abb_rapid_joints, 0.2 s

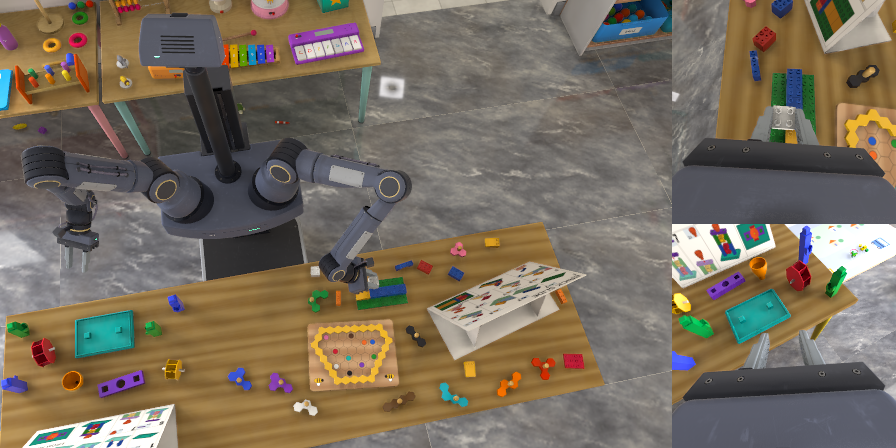R joints 52 21 -41 137 111 57 14, 216 -504 945, 66 -30 -68, -42 -91 0, 42. L joints 55 62 43 114 62 -86 148, 393 425 846, 5 63 -77, 100 -8 0, 30. Torso joints 587. Base. Camera 921 157 2579, -40 10 -91, 18 98 2
T_ROB_R: MoveAbsJ [52.4,21.4,-40.6,137.1,110.7,56.6,13.7], vmax, fine, tool0;
T_ROB_R: g_MoveTo 42.4;
T_ROB_L: MoveAbsJ [54.6,61.8,43.1,114.4,61.5,-85.8,148.2], vmax, fine, tool0;
T_ROB_L: g_MoveTo 30.4;
Set_torso [586.8];
Set_base [0.0,0.0,0.0];

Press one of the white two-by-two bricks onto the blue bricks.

T_ROB_L: MoveAbsJ [55.0,63.3,42.0,107.2,61.3,-83.0,144.3], vmax, fine, tool0;
T_ROB_L: g_MoveTo 0.0;
Set_base [0.0,0.1,0.0];
